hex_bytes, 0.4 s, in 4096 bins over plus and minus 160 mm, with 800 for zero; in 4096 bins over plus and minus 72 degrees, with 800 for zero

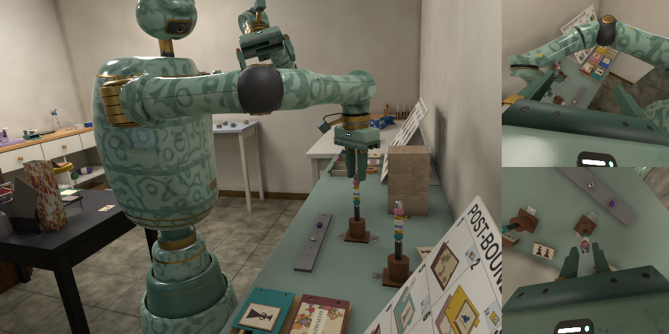R 237 276 816, -1 100 1, -44 -1 90, 26. L 46 -18 882, 11 56 -82, -99 15 -3, 110. Base. Camera 1232, -3 27 96, 99 11 0

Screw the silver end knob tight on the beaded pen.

7FB7FD8078048056B9D0E800800800800800800000800800800
